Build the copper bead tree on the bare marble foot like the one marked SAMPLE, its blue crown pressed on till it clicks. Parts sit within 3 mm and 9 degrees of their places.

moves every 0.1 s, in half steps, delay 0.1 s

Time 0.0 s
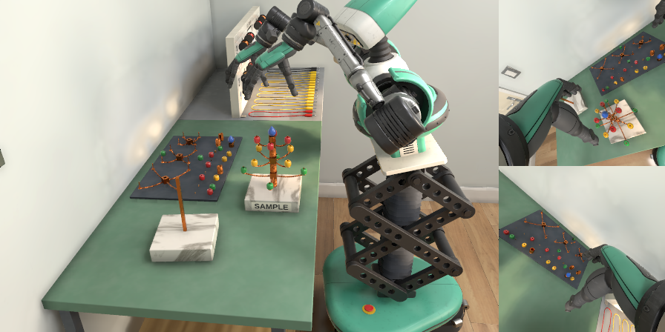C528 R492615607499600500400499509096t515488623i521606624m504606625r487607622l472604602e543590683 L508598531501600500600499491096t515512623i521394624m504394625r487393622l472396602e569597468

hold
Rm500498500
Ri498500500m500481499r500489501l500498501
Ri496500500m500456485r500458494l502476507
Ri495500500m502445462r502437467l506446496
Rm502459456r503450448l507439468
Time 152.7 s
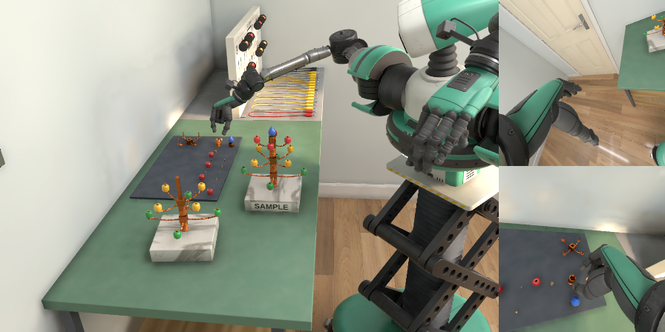C528 R465663625478594475422499563017t515525624i515569626m506544574r490540566l478539559e576598640 L572588418501600500587499550096t515512623i521394624m504394625r487393622l472396602e647596399

R495530491
R496522493
R499512496
hold
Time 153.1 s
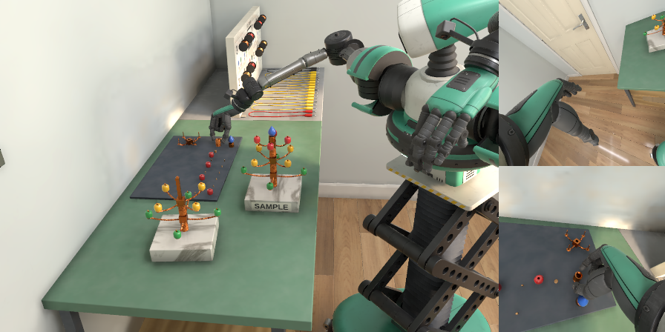C528 R464670623478594474422499563017t515525624i515569626m506544574r490540566l478539559e573599639 L572588418501600500587499550096t515512623i521394624m504394625r487393622l472396602e647596399

hold
hold
R500500500t500505500i501493499
hold
Rt500505500i500493500
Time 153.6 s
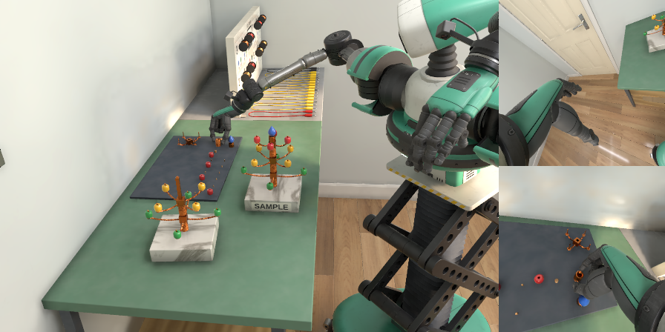C528 R464670623478594475422499563013t515527624i515566626m506544574r490540566l478539559e572599639 L572588418501600500587499550096t515512623i521394624m504394625r487393622l472396602e647596399

R500500500t500504500i500496500
Rt500504500i500495500
Rt500502500
Rt500504498i501494498m500500499
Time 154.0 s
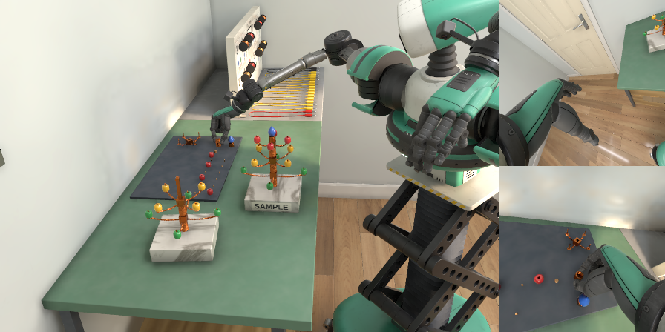C528 R464670623478594475422499563007t515531625i515561626m506544574r490540566l478539559e572599639 L572588418501600500587499550096t515512623i521394624m504394625r487393622l472396602e647596399

R500496500t501510497i502490496m500500497r500500498l501500498
R500480500t501515495i502486495r500500497
R499458496i502488496m500500497l501501497e513502502
R499442475i502488496m500500497r500500497
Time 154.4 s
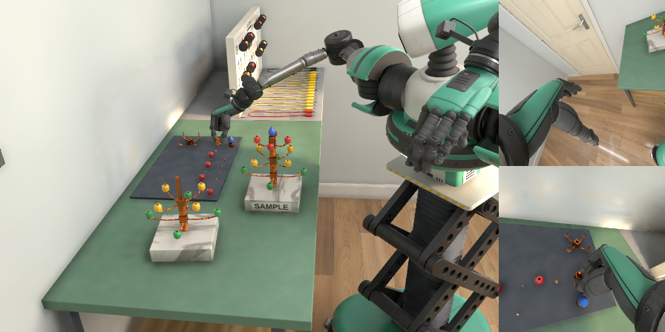C528 R463669623478594474422499563005t515531624i516559625m506544572r490540564l479539558e573599639 L572588418501600500587499550096t515512623i521394624m504394625r487393622l472396602e647596399

R496434451m500500497r500500497l500500498
R495446424m500500497r500500497l500500498
R491456405
R491464396t502513496m500500497r500500497l500501498e456510492
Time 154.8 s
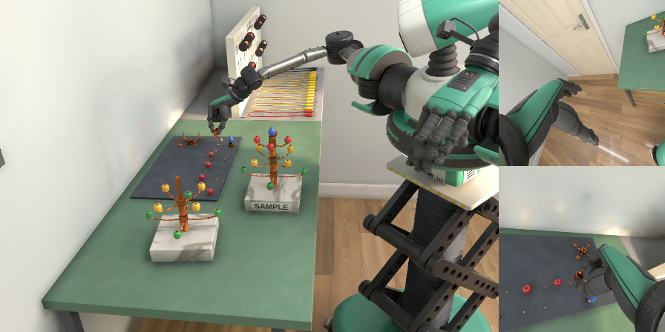C528 R463656613478594475422499563005t515532624i516559625m507544569r490540561l479540555e572599639 L572588418501600500587499550096t515512623i521394624m504394625r487393622l472396602e647596399

R491468395e449514490
R491468395m500500497r500501498l500501498
R491466395
R493468396m500500497r499501499l500501498
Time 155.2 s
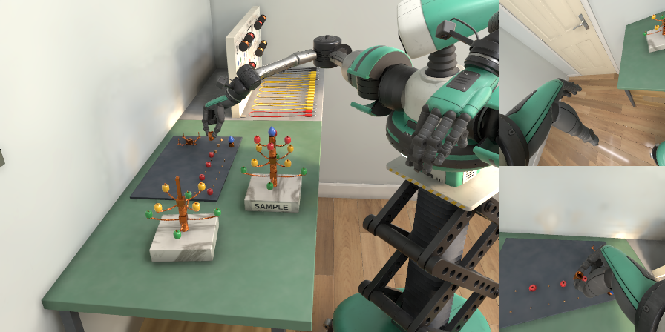C528 R461648588478594475422499563005t515532624i516559625m507544565r491540558l479541552e561601636 L572588418501600500587499550096t515512623i521394624m504394625r487393622l472396602e647597399

R492468394
R491468395
R491466396m500501499r500502499
R491466396
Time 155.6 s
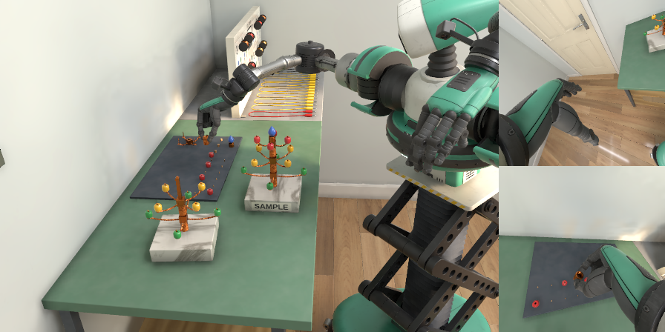C528 R459641565478594475422499563005t515532624i516559625m507544563r490541557l478542551e545603629 L572588418501600500587499550096t515512623i521394624m504394625r487393622l472396602e647596399

R491466395
R492468394e428500429
R493468396e435494425
R491466396e439492418
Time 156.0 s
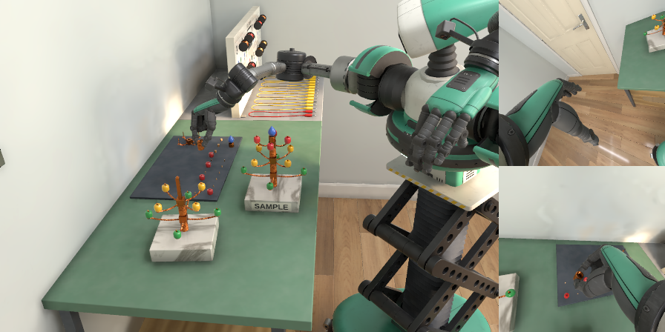C528 R458635544478594474422499563005t515532624i516559625m507545562r490543556l478542551e528605615 L572588418501600500587499550096t515512623i521394624m504394625r487393622l472396602e647596399

R491468395498500501500
R491466395
R493466396
R493468396
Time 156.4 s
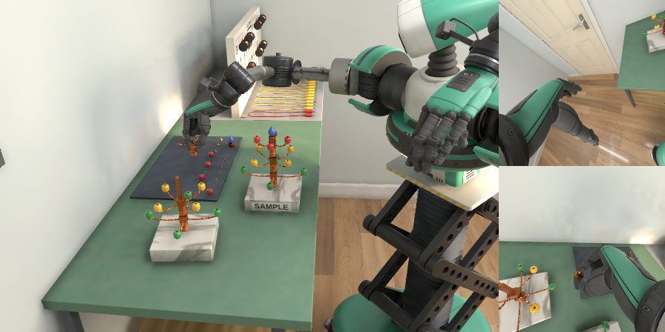C528 R456626519478594474423499563005t515532624i516559625m507545562r490543556l478542551e516603595 L572588418501600500587499550096t515512623i521394624m504394625r487393622l472396602e647596399

R494468398
R493472404
R493478417
R496494443
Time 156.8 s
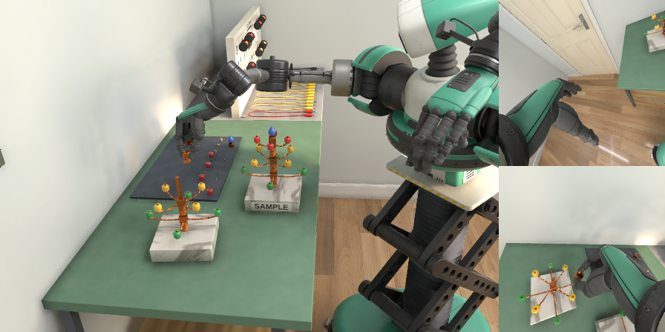C528 R454620497478594474422499563005t515532624i516559625m507545562r490543556l478542551e511599574 L572588418501600500587499550096t515512623i521394624m504394625r487393622l472396602e647596399

R498506470
R499508488
hold
hold
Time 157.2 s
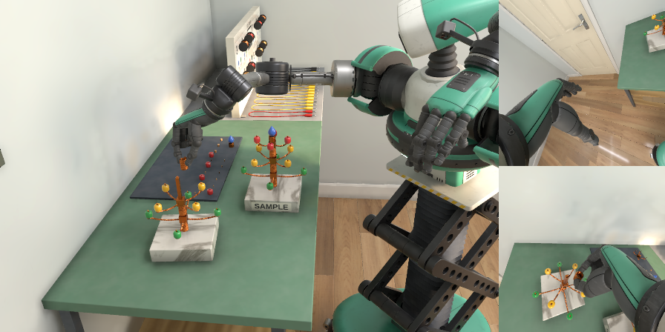C528 R454621491478594474423499563005t516532624i516559625m507545562r490543556l478542551e511598565 L572588418501600500587499550096t515512623i521394624m504394625r487393622l472396602e647596399

hold
hold
R491500490
R480502481
R479502477
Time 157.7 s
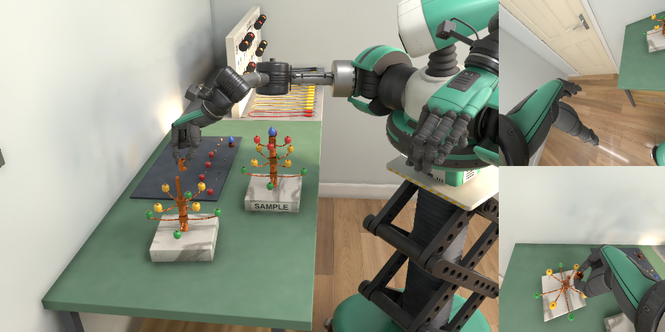C528 R453621490477594474422499563005t516532624i516559625m507545562r490543556l478542551e511598564 L572588418501600500587499550096t515512623i521394624m504394625r487393622l472396602e647596399

R484502482
R491504492
R498504499
R501506502
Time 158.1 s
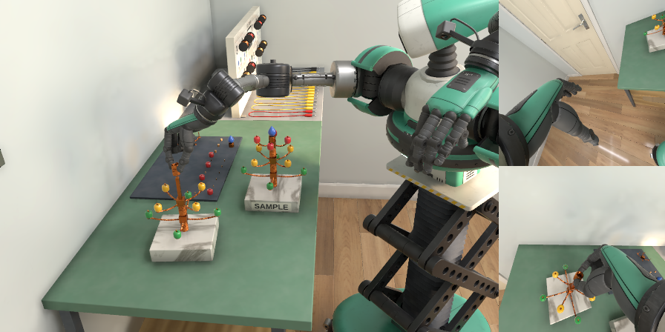C528 R449622486478594474422499563005t516532624i516559625m507545562r490543556l478542551e511598560 L572588418501600500587499550096t515512623i521394624m504394625r487393622l472396602e647596399

R502506499
R500508500
R500508500
R501510502
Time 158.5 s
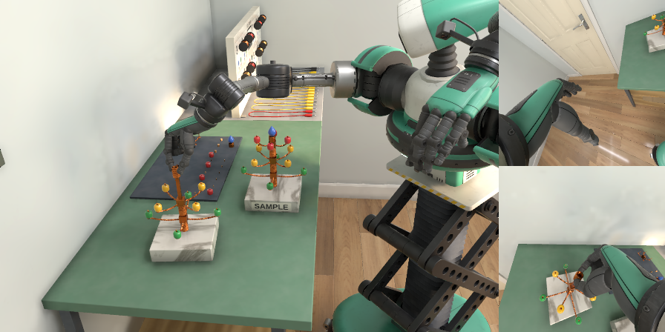C528 R449624486477594474422499563005t516532624i516559625m507545562r490543556l478542551e511599560 L572588418501600500587499550096t515512623i521394624m504394625r487393622l472396602e647596399

R502510501
R500510500
R500508500
hold
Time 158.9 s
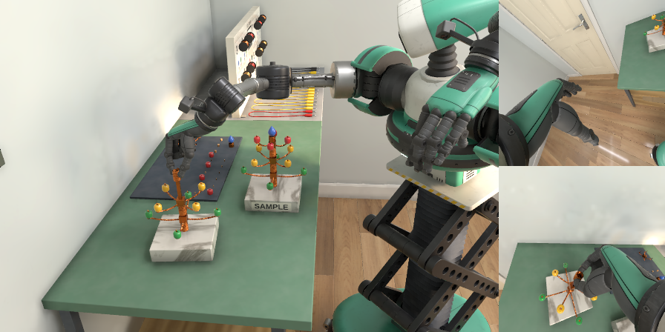C528 R449626486477594474422499563005t516532624i516559625m507545562r490543556l478542551e511600560 L572588418501600500587499550096t515512623i521394624m504394625r487393622l472396602e647596399

hold
hold
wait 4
R502512501
R502528501
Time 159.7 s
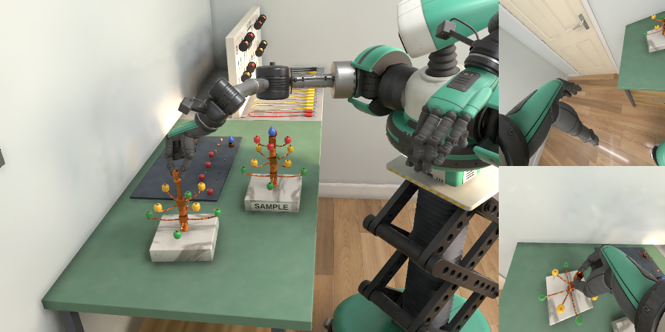C528 R449626486477594474422499563005t516532624i516559625m507545562r490543556l478542551e511600560 L572588418501600500587499550096t515512623i521394624m504394625r487393622l472396602e647596399

R500540500
R500546500
R500540500
R500528500
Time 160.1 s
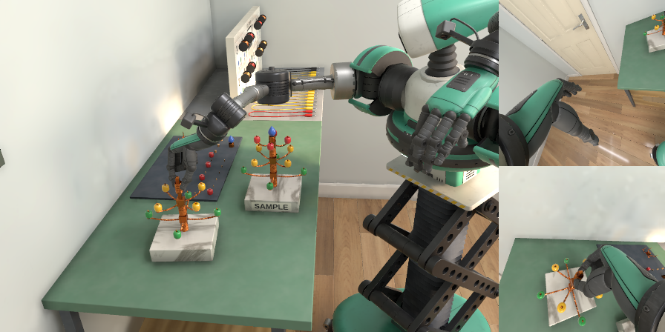C528 R450636486477594474422499563005t516532624i516560625m507545562r490543556l478542551e511603561 L572588418501600500587499550096t515512623i521394624m504394625r487393622l472396602e647596399

hold
R501502502
hold
hold
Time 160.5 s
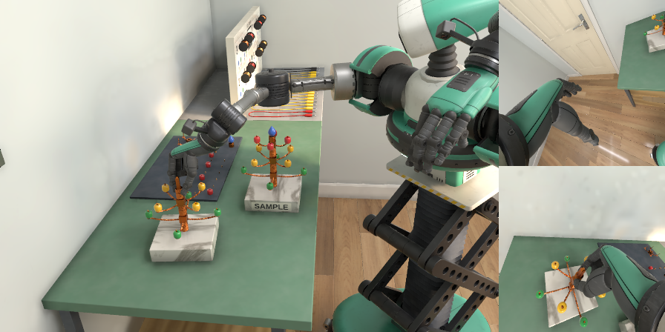C528 R449638486477594474422499563005t516532624i516559625m507545562r490543556l478542551e511605562 L572588418501600500587499550096t515512623i521394624m504394625r487393622l472396602e647596399

R502500499t501510497i502490497
Rt500503499i500497499
R500500500t500499500i500501500
R500498500t500499500
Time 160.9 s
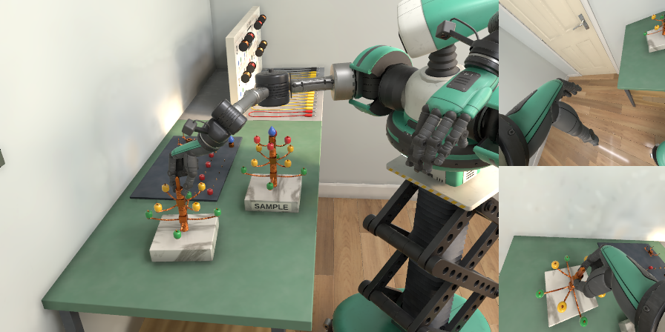C528 R450638486477594474422499563007t515531624i516560625m507545562r490543556l478542551e511605562 L572588418501600500587499550096t515512623i521394624m504394625r487393622l472396602e647596399

R505482505t500498500i500502500
R508466514t500498500i499502500
R506466544501500498500t500496500i499506500m500500502r500499501l500499501
R502478572503500497500t500497500m500497504r500497503
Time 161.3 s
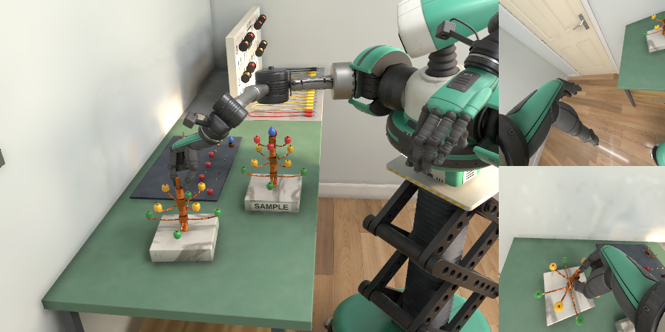C528 R451634489478594474422499563010t515529624i515563625m507545562r490543556l478542551e511604563 L572588418501600500587499550096t515512623i521394624m504394625r487393622l472396602e647596399

R495496593505500496500m500500505r500498506l501498505
R492512602505502496500m500498505r500499504l501499504
R490518603505502495500m499500507r500500503
R490520603505500495500r500500502l501498503
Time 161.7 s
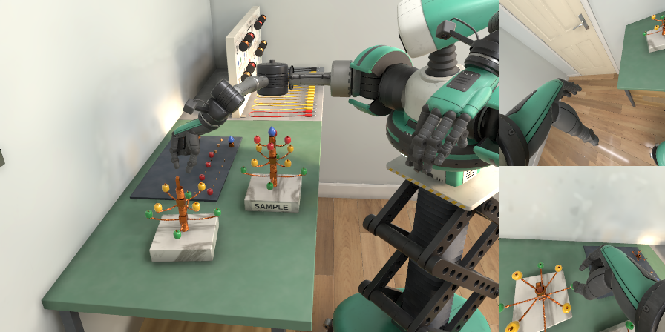C528 R449634509480595477423499564014t515526624i515568625m507543568r490540561l479540555e512603579 L572588418501600500587499550096t515512623i521394624m504394625r487393622l472396602e647596399

R490520603505500496500m500501504r500500502
R490518603505502496500r500500502l500499502
R490518603505502495500m500501502r500500502l500500501
R490520603505502495500r500500502
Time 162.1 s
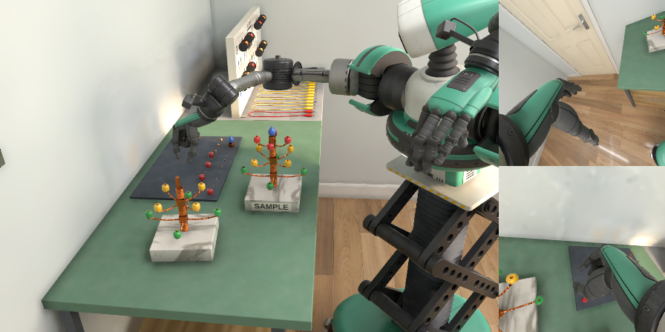C528 R447638531483597480423499564015t515526624i515568625m507543573r490540564l479538558e517605596 L572588418501600500587499550096t515512623i521394624m504394625r487393622l472396602e647596399

R490520603505502496500r500500502l500501501
R490520603505502496500
R490520603505500496500l500501501
R490518603505500496500
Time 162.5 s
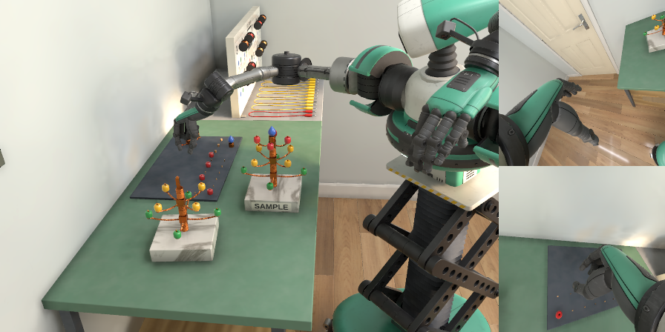C528 R445643554485598484424499565015t515526624i515568625m506544574r490540566l479539559e524606610 L572588418501600500587499550096t515512623i521394624m504394625r487393622l472396602e647596399

R490520603505502495500
R490520603505502495500
R490520603505502496500
R490518603505502496500
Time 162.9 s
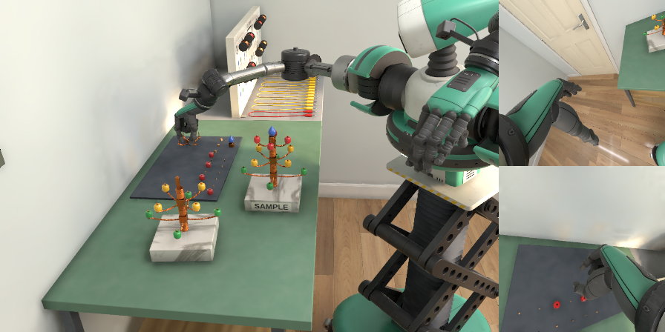C528 R442648577489599488424500565015t515526624i515568625m506544574r490540566l479539559e533605619 L572588418501600500587499550096t515512623i521394624m504394625r487393622l472396602e647596399

R490518603505500496500
R490520603505500496500
R490520603505502496500
R490520603505502496500
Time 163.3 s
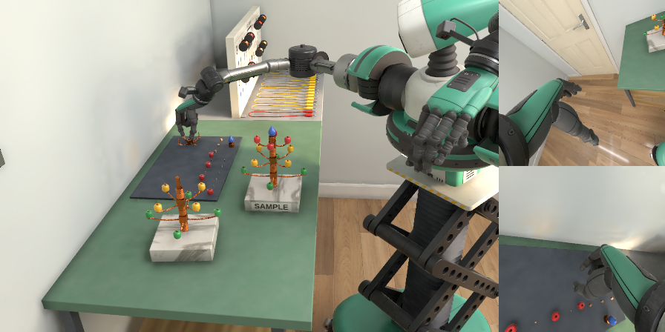C528 R440652599492599492425499566015t515526624i515568625m506544574r490540566l479539559e539605625 L572588418501600500587499550096t515512623i521394624m504394625r487393622l472396602e647596399

R489520601503502497500
R491520598505500496500
R491518592
R492518579504502499500
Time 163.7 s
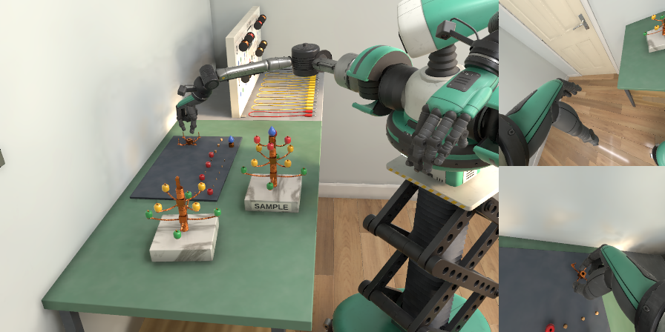C528 R438656619495600495425500566015t515526624i515568625m506544574r490540566l479539559e542604627 L572588418501600500587499550096t515512623i521394624m504394625r487393622l472396602e647596399

R495520554504502499500
R498520528
R499512511
hold
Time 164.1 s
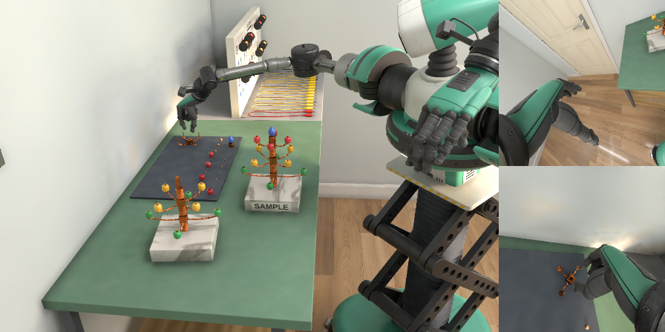C528 R437661632496600497425499567015t515526624i515568625m506544574r490540566l479539559e542605627 L572588418501600500587499550096t515512623i521394624m504394625r487393622l472396602e647596399

hold
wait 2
R501514502
R499528502
R498538501
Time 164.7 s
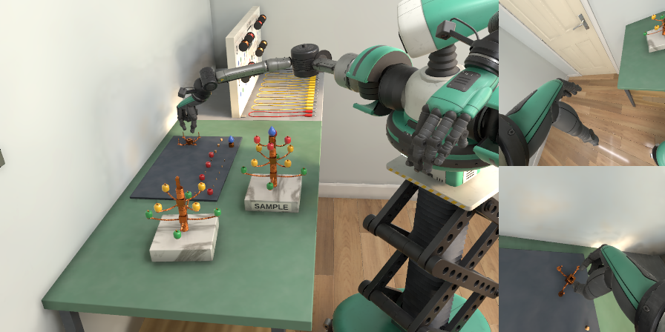C528 R437662632496600497425499567015t515526624i515568625m506544574r490540566l479539559e542605627 L572588418501600500587499550096t515512623i521394624m504394625r487393622l472396602e647596399

R500542500
R500536500
R499524498500502500500
R499512498
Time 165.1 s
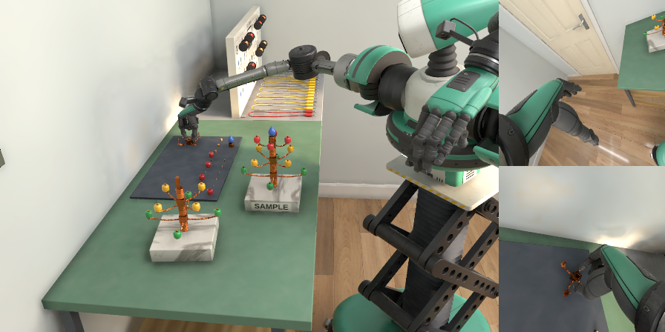C528 R436670632496600497425499567015t515526624i515568625m506544574r490540566l479539559e541606626 L572588418501600500587499550096t515512623i521394624m504394625r487393622l472396602e647596399

hold
hold
R500498500t500501501i500497500
R500496500t500504500i500495500
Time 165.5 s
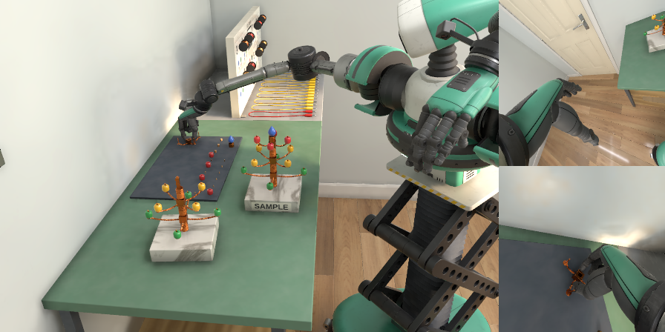C528 R436672632496600497426499567015t515526624i515568625m506544574r490540566l479539559e540606626 L572588418501600500587499550096t515512623i521394624m504394625r487393622l472396602e647596399

Ri500494500
Rt500505500i501494500
Rt500504500i501494500
Rt500499500i500498499
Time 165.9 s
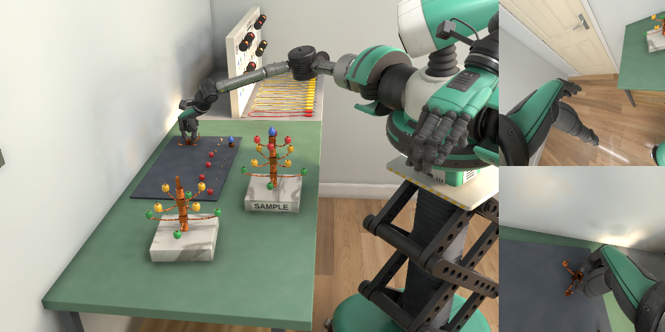C528 R436671632496600497426499567009t515530624i515563626m506544574r490540566l479539559e540606626 L572588418501600500587499550096t515512623i521394624m504394625r487393622l472396602e647596399

Rt501506498i501493497m500500499r500500499
Rt501513496i502487495m500500497r500500497l500500497
Rt502518494i503484494l501500497
R500496500i502485495m500500497r500500497
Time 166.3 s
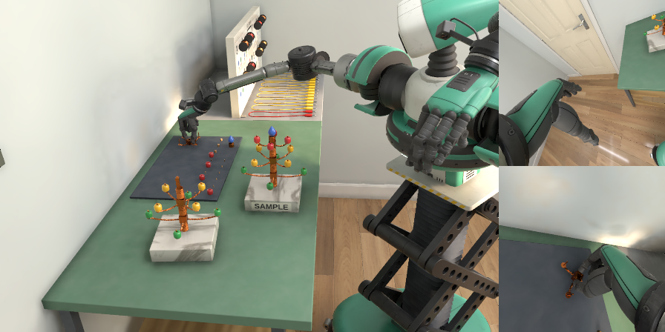C528 R436671632496600497426499567007t515530624i516560625m506544573r490540565l479539559e540606626 L572588418501600500587499550096t515512623i521394624m504394625r487393622l472396602e647596399

R500482500m500500497r500500497l501501498
R501464496500498500500m500500497r500500497l500500498
R504446478500494500500t502515495m500500497r500500497l500500498
R505438453500490500500m500500497r500500497l500500498
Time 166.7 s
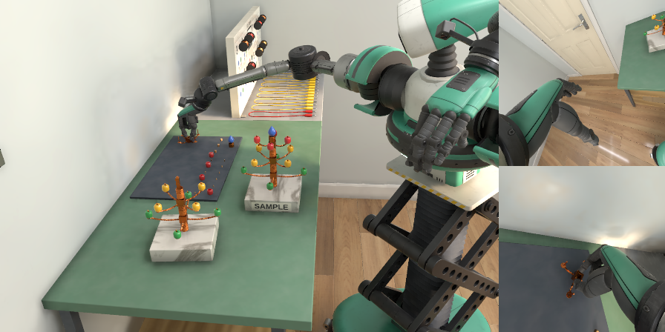C528 R436668631496600497426499567006t515531624i516560625m506544569r490540561l479540555e541606626 L572588418501600500587499550096t515512623i521394624m504394625r487393622l472396602e647596399

R508444427500486500500
R511456407500482500500m500500497r500501498l500501498
R513464399499480498500
R512468397499480498500
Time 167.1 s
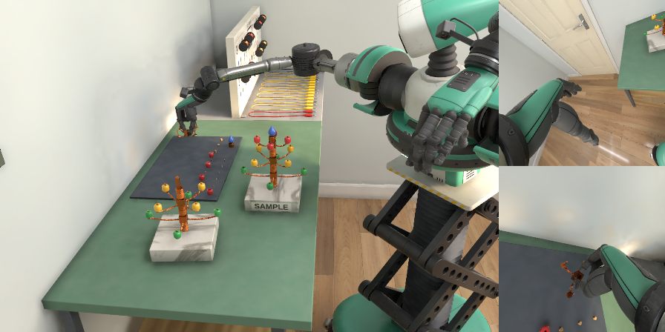C528 R438656617496600497419498559006t515531624i516560625m506545566r490540558l479540553e543604627 L572588418501600500587499550096t515512623i521394624m504394625r487393622l472396602e647596399

R512470397500480500500m500500497r499501499l500501499
R512468397500482500500
R512468397499482498500
R512470397499480498500r500501499
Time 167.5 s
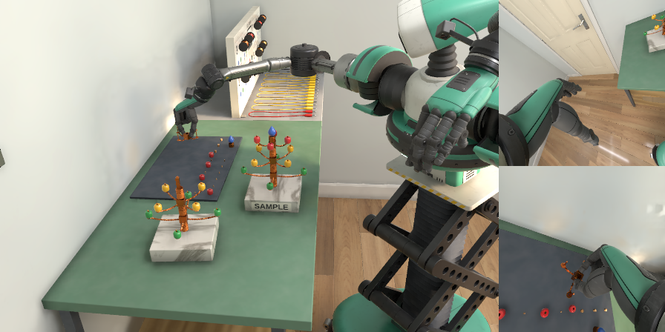C528 R441649594497600497412498547006t515531624i516560625m507545563r490541557l478541552e540604625 L572588418501600500587499550096t515512623i521394624m504394625r487393622l472396602e647596399

R513470399498480501500e472496481
R513468399498480501500
R513466399500482500500
R512472397499482498500
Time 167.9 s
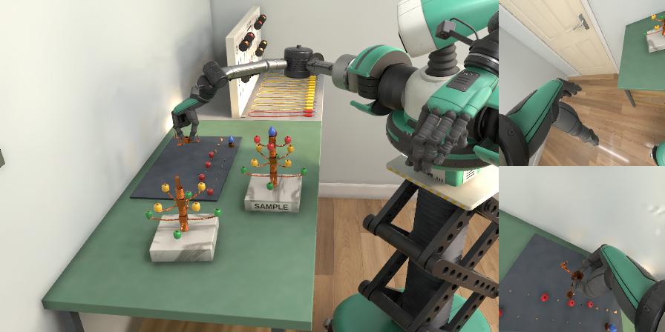C528 R444643572497600496406499533006t515531624i516560625m507545562r490542556l478541551e534604621 L572588418501600500587499550096t515512623i521394624m504394625r487393622l472396602e647596399

R510468397500480500500
R512468397500480500500
R513470399500482500500e464490454
R513468399498482501500
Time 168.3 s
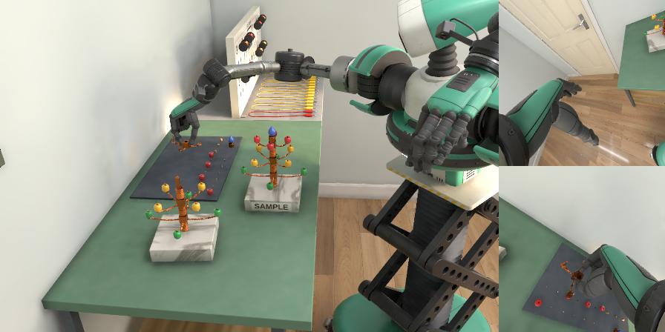C528 R447636549498600496402499520006t515531624i516560625m507545562r490542556l478541551e526604611 L572588418501600500587499550096t515512623i521394624m504394625r487393622l472396602e647596399

R513468399498480501500
R512468397500480500500
R512470397500482500500
R512468397500482500500
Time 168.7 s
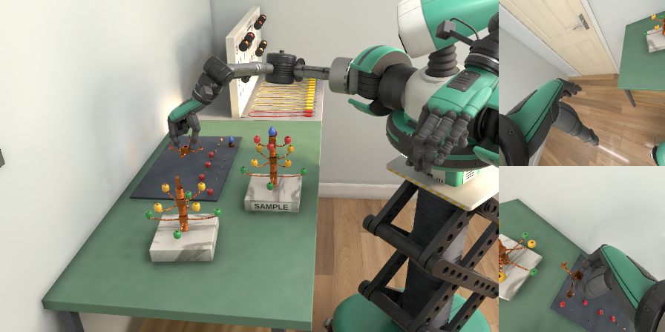C528 R449630527499600495400499505006t515531624i516560625m507545562r490542556l478541551e518602599 L572588418501600500587499550096t515512623i521394624m504394625r487393622l472396602e647596399

R513468399498480501500
R513470401498480501500
R513474407500482500500
R510480418500486500500
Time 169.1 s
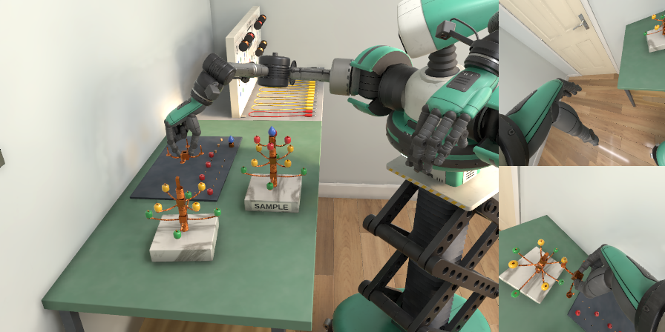C528 R452623505500600495400499491006t515531624i516560625m507545562r490542556l478541551e513599584 L572588418501600500587499550096t515512623i521394624m504394625r487393622l472396602e647596399

R507494444498492501500
R504508470498496501500
hold
R502502499
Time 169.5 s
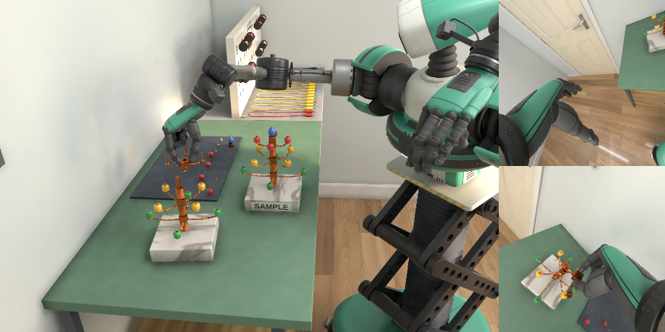C528 R454622492500600495401499484006t515531624i516560625m507545562r490542556l478541551e511598574 L572588418501600500587499550096t515512623i521394624m504394625r487393622l472396602e647596399

hold
hold
hold
R488500487501506502500
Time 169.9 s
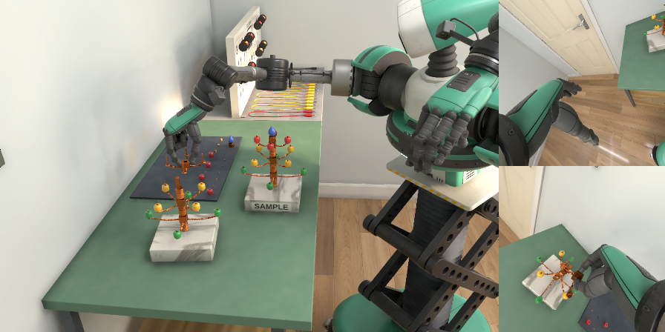C528 R454622492500600495401499484006t515531624i516560625m507545562r490542556l478541551e511598574 L572588418501600500587499550096t515512623i521394624m504394625r487393622l472396602e647596399

R476502476499512504500
R477504471499512504500
R483504478501510502500
R490502488501506502500
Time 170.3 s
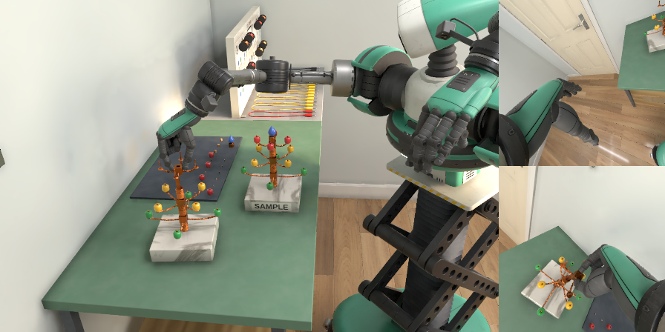C528 R450623487498600495400497491006t515531624i516560625m507545562r490542556l478541551e511598568 L572588418501600500587499550096t515512623i521394624m504394625r487393622l472396602e647596399

R497502497
R501504502
R501506502
R500508500
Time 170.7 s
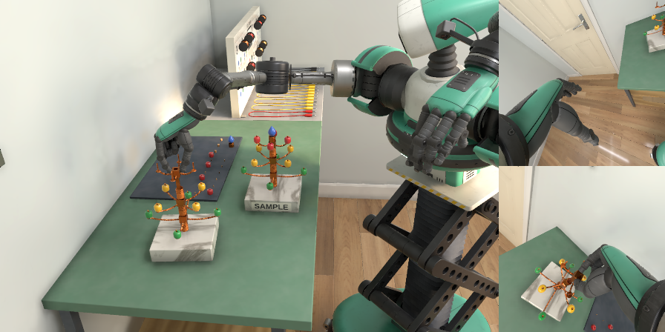C528 R449624486497600495400497493006t515531624i516560625m507545562r490542556l478541551e511598565 L572588418501600500587499550096t515512623i521394624m504394625r487393622l472396602e647596399

R500510500
R500510500
R501510502
R501510502t503516495r500501499
